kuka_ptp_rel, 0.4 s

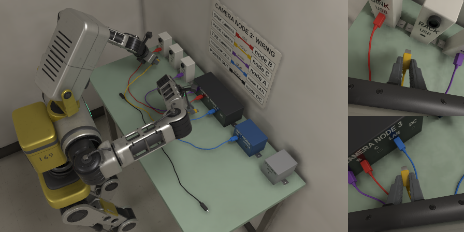R joints 97 2 -112 81 -112 75 104, 538 12 74, 51 -17 -85, -31 -95 0, 15. L joints 102 66 -119 105 54 -55 -108, 528 370 72, 55 17 -82, 30 -95 0, 15. Torso joints 414. Base. Camera 25 -808 1222, 29 56 -78, 89 -46 1

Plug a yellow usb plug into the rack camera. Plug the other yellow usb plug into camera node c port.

R: PTP_REL {A1 -2.75, A2 0.57, A3 -0.44, A4 -5.59, A5 -1.73, A6 -11.18, A7 -17.25}
R: GRIP(0.0)
L: PTP_REL {A1 -2.01, A2 -2.19, A3 -0.45, A4 -5.90, A5 4.44, A6 9.12, A7 -12.39}
L: GRIP(0.0)
